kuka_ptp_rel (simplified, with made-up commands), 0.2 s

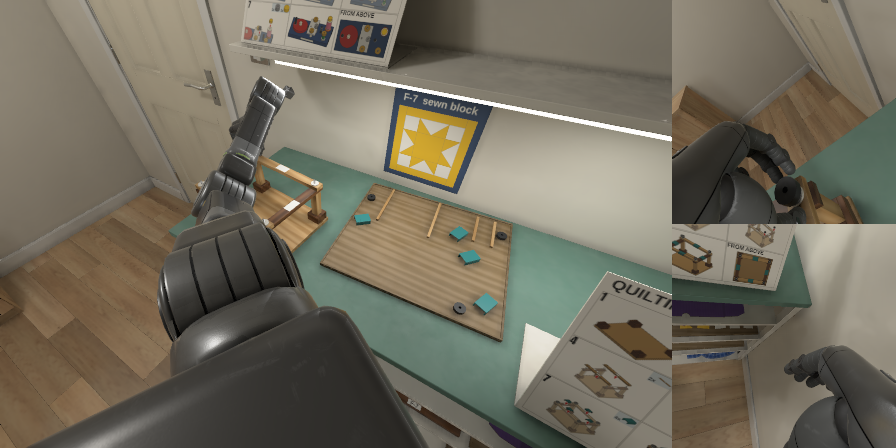R joints 119 101 -112 137 -105 83 -133, 277 -376 204, -25 4 -97, 95 -16 -26, 96, tips 15 -12 123, 21 106 124, 4 106 125, -13 107 122, -28 104 102. L joints 0 63 46 60 4 -92 62, 157 864 170, -3 6 -100, 49 -87 -7, 31, tips 15 -24 124, 24 -70 125, 6 -70 125, -10 -40 64, -21 -40 57. Torso joints 365. Base. Head 62 46. Camera 29 73 618, 32 61 -72, 88 -47 0

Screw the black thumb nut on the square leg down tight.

R: PTP_REL {A1 0.06, A2 0.13, A3 0.10, A4 0.09, A5 0.06, A6 0.11, A7 -0.05}
L: PTP_REL {A1 9.87, A2 3.22, A3 -11.71, A4 -8.49, A5 -0.57, A6 -3.81, A7 11.41}
L: GRIP(31.4)
L: SET_ring({ring_x 0.1, ring_y 0.3, ring_z 1.0})
L: SET_little({little_x 0.4, little_y 0.5, little_z 1.1})
